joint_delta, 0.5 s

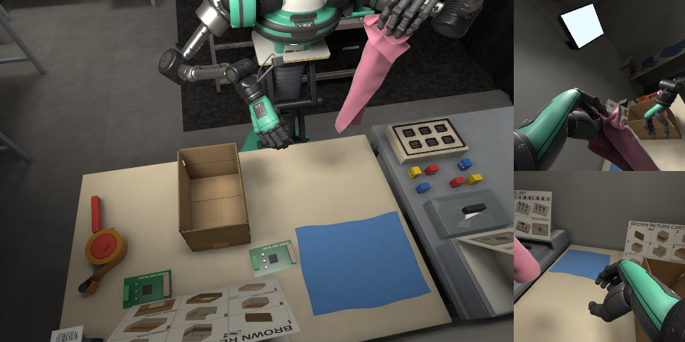R joints 22 50 -16 131 49 -67 62, 468 -130 1045, 11 57 -81, 99 -9 8, 35, tips 15 22 124, 21 72 125, 4 72 125, -12 72 122, -27 74 109. L joints 88 46 -39 103 104 -66 -4, 460 60 1354, 24 -50 -83, -36 75 -55, 0, tips 17 -48 121, 29 -56 125, 4 -55 125, -13 -51 122, -28 -53 109. Torso joints 298. Base. Camera 964 -307 1711, -50 9 -86, 17 99 0

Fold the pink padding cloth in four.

R371446551495495668521501t500500500i500500500m500500500r500501500l500500500 L521477505460500494489500t503472482i491517492m501510495r500499500l500500500 B500500500
